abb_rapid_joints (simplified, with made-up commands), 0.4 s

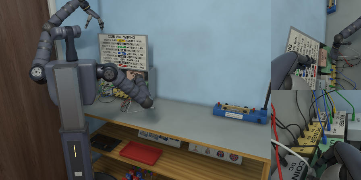R joints 3 45 3 108 53 -52 -66, 558 -388 899, 60 -35 -71, 51 86 0, 2, tips 19 35 124, 16 59 125, 7 45 63, -10 43 56, -22 42 50. L joints 143 -3 -85 42 -47 96 156, 420 -90 1451, 16 16 -97, -13 98 14, 96, tips 15 12 123, 21 -106 124, 4 -106 125, -13 -107 122, -28 -104 102. Torso joints 701. Base. Camera -1350 -373 1599, 94 -1 -35, -2 -100 -3
T_ROB_R: MoveAbsJ [2.7,44.6,3.0,107.6,53.3,-52.3,-65.7], v10, fine, tool0;
T_ROB_R: g_MoveTo 1.8;
T_ROB_R: Set_thumb [18.7,34.9,123.7];
T_ROB_R: Set_index [15.9,58.8,125.5];
T_ROB_R: Set_middle [6.6,44.6,63.3];
T_ROB_R: Set_ring [-10.3,43.2,55.9];
T_ROB_R: Set_little [-21.9,42.1,50.5];
T_ROB_L: MoveAbsJ [142.8,-3.4,-85.2,42.1,-46.6,96.3,156.2], v10, fine, tool0;
T_ROB_L: g_MoveTo 96.0;
T_ROB_L: Set_thumb [15.1,12.0,123.1];
T_ROB_L: Set_index [21.1,-105.7,124.2];
T_ROB_L: Set_middle [4.0,-106.2,125.3];
T_ROB_L: Set_ring [-12.5,-106.9,121.6];
T_ROB_L: Set_little [-28.1,-104.4,102.2];
Set_torso [701.3];
Set_base [0.0,0.0,0.0];

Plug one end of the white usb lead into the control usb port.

T_ROB_R: MoveAbsJ [4.5,44.8,2.4,104.9,54.2,-51.5,-67.3], v30, fine, tool0;
T_ROB_R: g_MoveTo 0.0;
T_ROB_R: Set_thumb [19.6,67.0,108.7];
T_ROB_R: Set_index [22.7,25.1,106.9];
T_ROB_R: Set_ring [-10.4,43.5,55.9];
T_ROB_R: Set_little [-21.5,42.2,50.4];
T_ROB_L: MoveAbsJ [142.6,-4.1,-85.3,41.0,-46.7,96.6,155.7], v20, fine, tool0;
T_ROB_L: Set_thumb [15.0,12.0,123.1];
T_ROB_L: Set_index [21.1,-105.6,124.2];
Set_base [0.1,0.0,0.0];
